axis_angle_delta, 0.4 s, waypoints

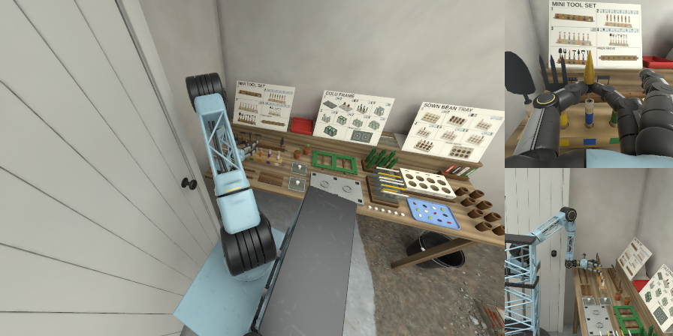R 422 -607 148, 14 -99 1, -99 -14 -3, 2, tips 0 -13 176, 30 95 176, 0 11 178, -30 95 176. Base. Head -63 49. Camera -25 134 873, 30 -59 -75, -89 -45 0

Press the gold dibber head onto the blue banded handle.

position: 0.0 0.0 -0.7; rotation: 0.94 -0.14 0.32 0.1; gripper: 0.0; thumb: 0.0 0.8 -0.3; index: 0.0 0.0 0.0; middle: 0.0 -1.2 -0.5; ring: 0.0 0.1 0.0
base: 0.0 0.0 0.0
head: 0.1 0.0
